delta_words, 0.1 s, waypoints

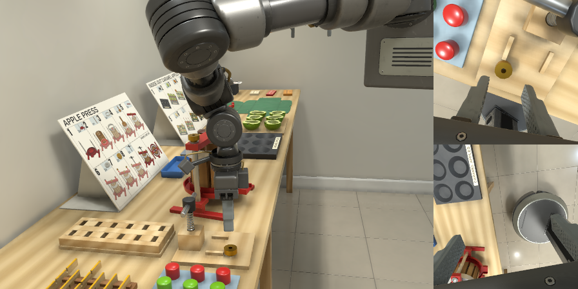R 318 69 1469, 0 100 0, 99 0 -12, 110. L 6 419 813, 1 100 0, 5 0 100, 42. Base. Camera 511, -1 29 96, 100 5 0

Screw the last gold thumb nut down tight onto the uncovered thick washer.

R right 0 tipaway 0 L right 1 down 26 near 4 ccw 3 tipleft 1 B500500500
